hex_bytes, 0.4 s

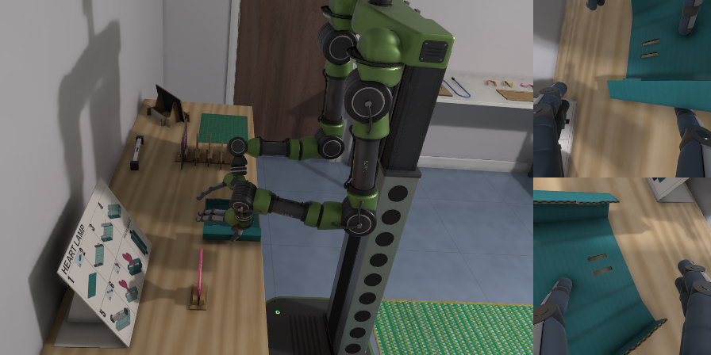R -77 1046 1451, -51 71 -49, -86 -44 26, 126, tips 0 -73 146, 12 74 147, -12 74 147. L -64 1023 1309, -59 69 41, 78 62 7, 126, tips 0 75 146, 12 -74 147, -12 -74 147. Base. Camera 1098, 5 53 85, 100 -10 0

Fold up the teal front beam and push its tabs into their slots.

8038008048008008000008007E37E78008008008008008008AD7B47F88047FA7F70018008037F2800800800800800800800800800
